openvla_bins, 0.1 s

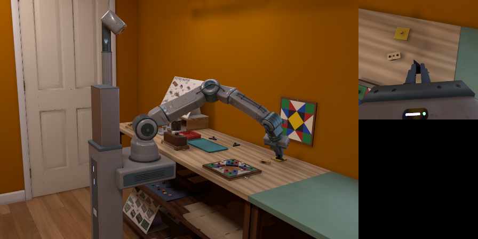R 497 170 1707, 33 72 61, 79 15 -60, 12. Base. Camera 604, 2 -98 -21

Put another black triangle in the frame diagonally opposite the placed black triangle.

117 127 126 129 113 125 0 128 128 128
